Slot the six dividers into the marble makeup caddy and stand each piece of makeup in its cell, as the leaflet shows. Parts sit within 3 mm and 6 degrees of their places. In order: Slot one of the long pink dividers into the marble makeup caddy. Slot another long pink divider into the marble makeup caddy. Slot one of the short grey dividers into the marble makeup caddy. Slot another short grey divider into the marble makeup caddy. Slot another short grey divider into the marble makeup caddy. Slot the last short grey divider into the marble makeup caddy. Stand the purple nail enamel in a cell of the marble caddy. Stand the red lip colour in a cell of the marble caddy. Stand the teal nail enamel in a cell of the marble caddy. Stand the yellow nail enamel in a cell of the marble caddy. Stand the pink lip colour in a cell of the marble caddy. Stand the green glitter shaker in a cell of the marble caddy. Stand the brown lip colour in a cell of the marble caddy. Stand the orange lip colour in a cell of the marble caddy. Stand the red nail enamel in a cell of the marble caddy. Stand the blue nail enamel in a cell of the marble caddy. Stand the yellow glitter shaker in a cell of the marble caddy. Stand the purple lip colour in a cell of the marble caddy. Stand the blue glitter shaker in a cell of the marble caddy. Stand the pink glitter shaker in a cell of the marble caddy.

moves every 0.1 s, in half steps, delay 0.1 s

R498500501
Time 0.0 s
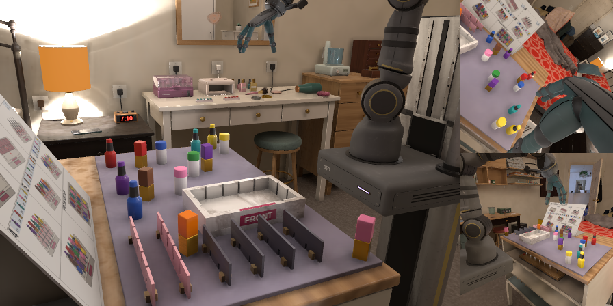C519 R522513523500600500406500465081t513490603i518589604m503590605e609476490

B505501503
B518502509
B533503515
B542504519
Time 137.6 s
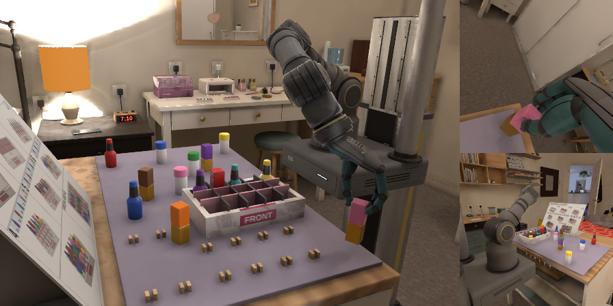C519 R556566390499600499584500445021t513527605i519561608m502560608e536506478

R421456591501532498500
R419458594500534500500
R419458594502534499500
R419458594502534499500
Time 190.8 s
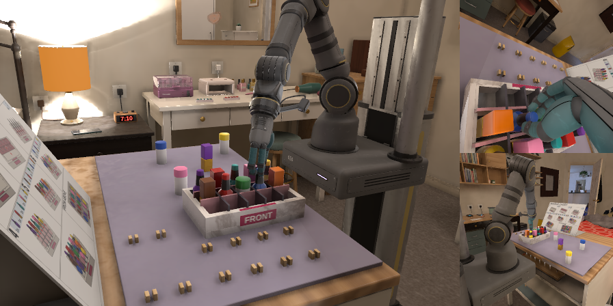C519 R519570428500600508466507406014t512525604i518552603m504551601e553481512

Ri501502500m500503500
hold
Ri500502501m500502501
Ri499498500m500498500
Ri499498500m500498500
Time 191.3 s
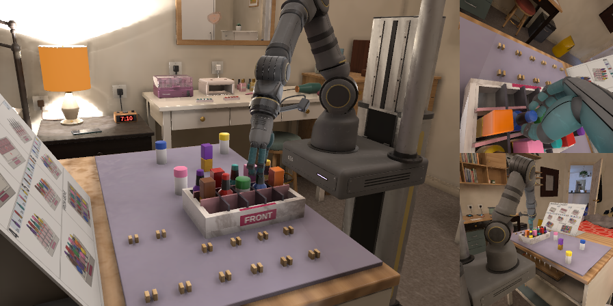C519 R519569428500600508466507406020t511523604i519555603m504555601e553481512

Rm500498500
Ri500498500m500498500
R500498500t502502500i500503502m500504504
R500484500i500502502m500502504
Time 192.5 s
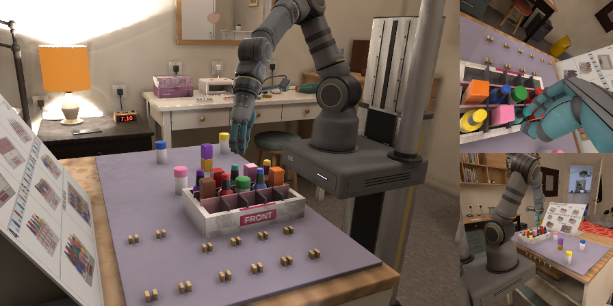C519 R508560441500600507466506406017t513525604i518554605m503554605e553483525

R421508608498500499500
R433508613498500499500
R445508620
R461508626498500501500
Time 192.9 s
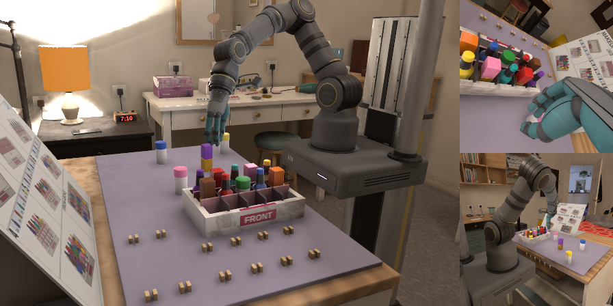C519 R494562459500600505466504406017t513525604i518554605m503554605e549489538

R477508630498500501500
R493508630498500501500
R508508630498500499500
R520506629498500499500
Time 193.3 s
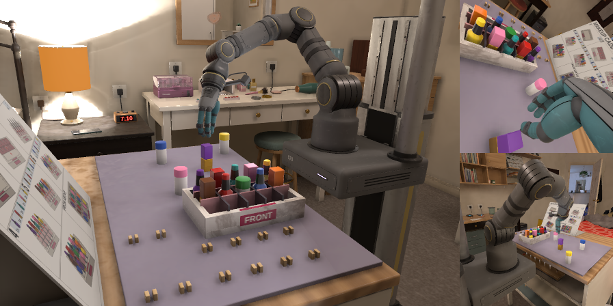C519 R489563481500600503466502406017t513525604i518554605m503554605e555496552

R528506629498500499500
R532506628e581542557
R533508626498500499500e577542548
R532510614e567538536
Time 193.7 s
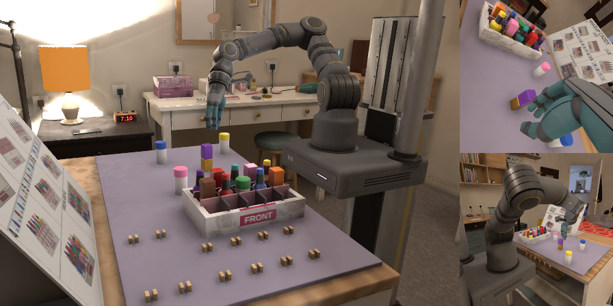C519 R493564504500600501466501406017t513525604i518554605m503554605e568502563

R528514596
R520522567
R510526539
R503520518
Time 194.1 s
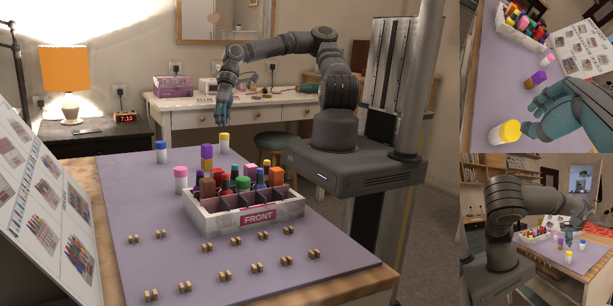C519 R498566521500600499466499406017t513525604i518554605m503554605e579508569

hold
hold
R499500498
hold
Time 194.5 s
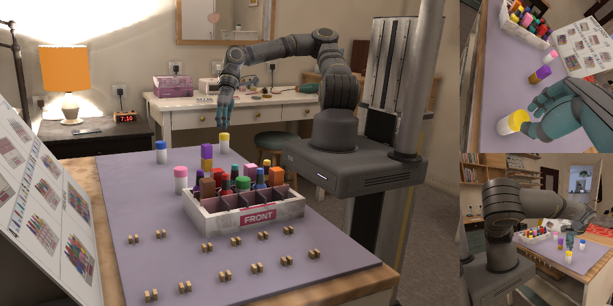C519 R499569524500600500466500406017t513525604i518554605m503554605e579509569

Rt500497500i500503500m500503500
Rt500491500i500509500m500509500
Rt500486500i500514500m500514500
hold
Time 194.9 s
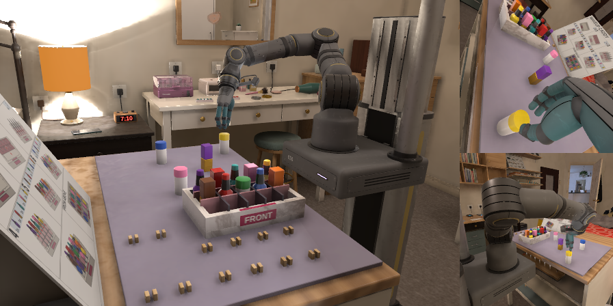C519 R499569524500600500466500406028t513519604i518560605m503560605e579509569

hold
hold
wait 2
R498502499
R498516499
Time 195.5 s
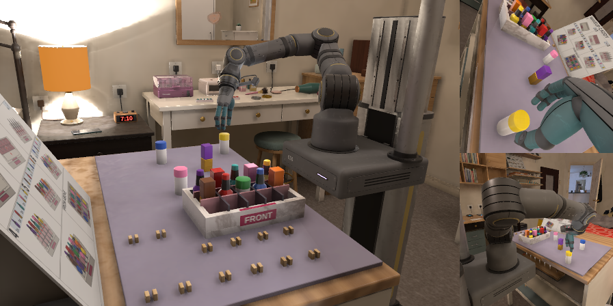C519 R499569524500600500466500406046t513510604i518568605m503569605e579509569

R497530497
R497540497
R499538496
R498526499
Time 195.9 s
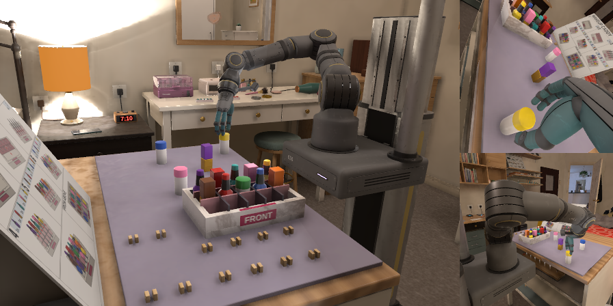C519 R499574523500600500466500406046t513510604i518568605m503569605e578510570

hold
hold
hold
Rt501506500i500496500m500496500
Rt500505501i501498501m499498501
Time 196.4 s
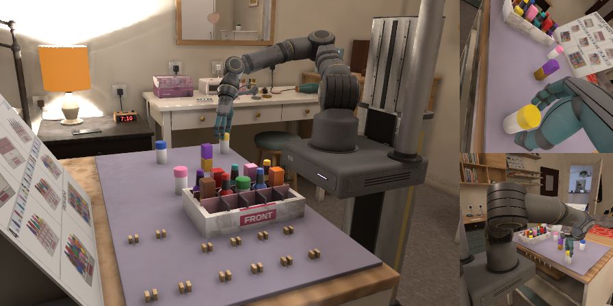C519 R499576523500600500466500406046t513510604i518568605m503569605e577511570

Ri502498501m499498501
Rt500504501i501498501m499498501
Rt500506500m500498501
Rt500506500m500498501
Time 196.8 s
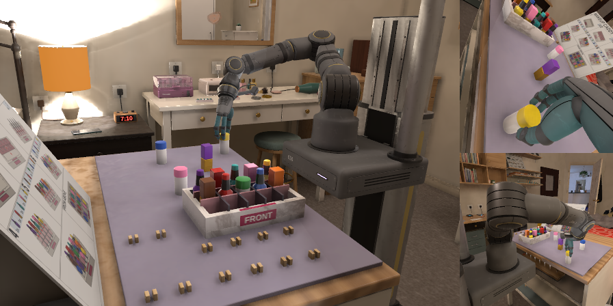C519 R499576523500600500466500406037t513516605i519565607m502565607e577511570

Rt501506500i500498501m500498501
Rt501506500m500498501
Rt501506499i500498500m500497500
Rt501507499i500496500m500497500
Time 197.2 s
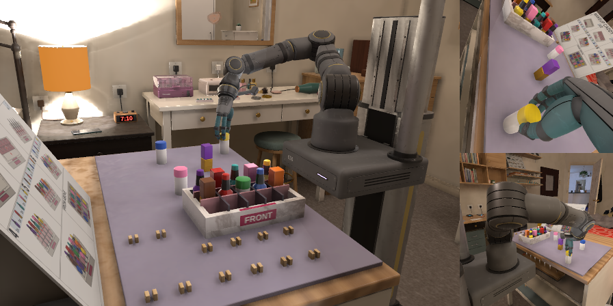C519 R499576523500600500466500406028t514523605i519564608m502563608e577511570

Rt500507499m500496500
Rt499507499i500497500
Rt499507499m501496500
R500498500m501496499
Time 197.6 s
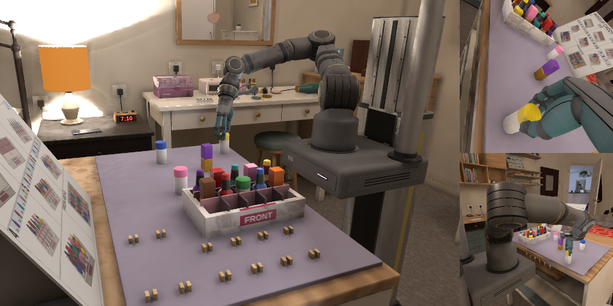C519 R499576523500600500466500406025t513525605i519563608m502562608e577511570

R499484498t500507499
R497464495
R489438482500502500500
R481422466500506500500
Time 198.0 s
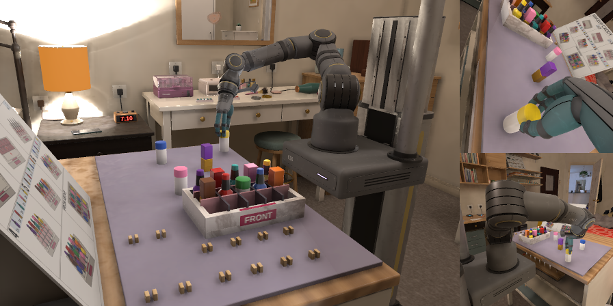C519 R498573523500600500466500406025t513525606i520563608m503562608e578510570

R467418438500514500500
R455426415500522500500
R445442395500526500500
R440458383500530500500
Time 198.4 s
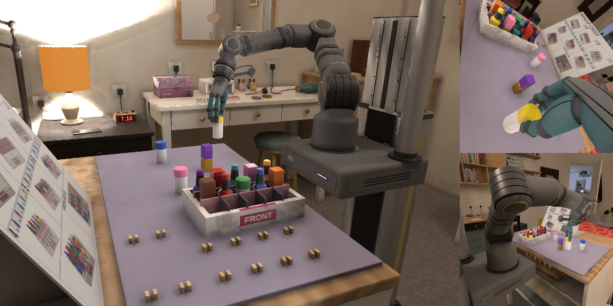C519 R493559512501600500458500409025t513525606i520564608m503562608e575503565

R437472380498530501500
R435480379499532502500
R435486379499532502500
R436492376501532502500
